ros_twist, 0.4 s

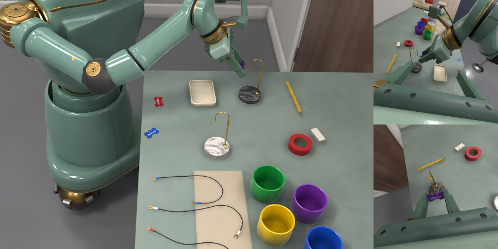R 622 152 106, 45 42 -79, 70 -71 2, 37. L 503 187 181, 67 -58 -46, -65 -76 0, 110. Camera 1240 -631 919, -50 47 -73, 66 75 4

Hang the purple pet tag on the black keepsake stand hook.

right_twist: {linear: {x: 0.011, y: 0.010, z: -0.012}, angular: {x: 0.01, y: 0.00, z: 0.00}}
right_gripper: {position: 0.035}
left_twist: {linear: {x: 0.000, y: 0.000, z: 0.000}, angular: {x: 0.00, y: 0.00, z: 0.00}}
left_gripper: {position: 0.110}
